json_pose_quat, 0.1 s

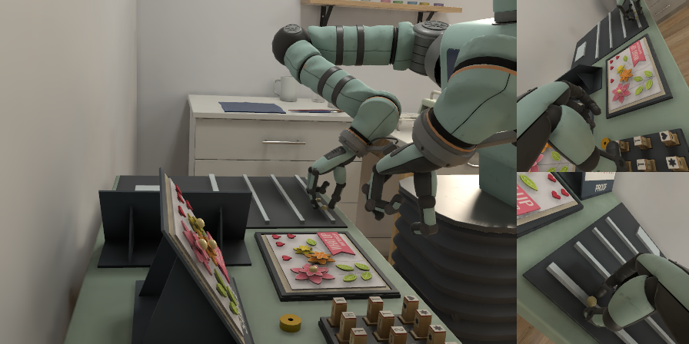R 355 -64 822, 0 0 -100, 100 0 0, 9, tips 13 24 104, 12 54 106, 6 36 63. L 398 360 935, 0 0 -100, -47 88 0, 25, tips 13 -13 91, 13 -65 92, 6 -36 63. Base. Camera 658 920 1152, -17 -95 -26, -99 16 5
{"right": {"position": [0.355, -0.064, 0.822], "rotation": [0.002, 0.707, 0.707, -0.001], "gripper": 0.009, "thumb": [0.013, 0.024, 0.104], "index": [0.012, 0.054, 0.106], "middle": [0.006, 0.036, 0.063]}, "left": {"position": [0.398, 0.360, 0.935], "rotation": [0.001, -0.245, 0.970, 0.000], "gripper": 0.025, "thumb": [0.013, -0.013, 0.091], "index": [0.013, -0.065, 0.092], "middle": [0.006, -0.036, 0.063]}, "base": [0.000, 0.000, 0.000]}

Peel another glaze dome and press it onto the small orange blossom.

{"right": {"position": [0.354, -0.064, 0.819], "rotation": [0.002, 0.707, 0.707, 0.000], "thumb": [0.012, 0.023, 0.105], "index": [0.012, 0.055, 0.106]}, "left": {"gripper": 0.026}}
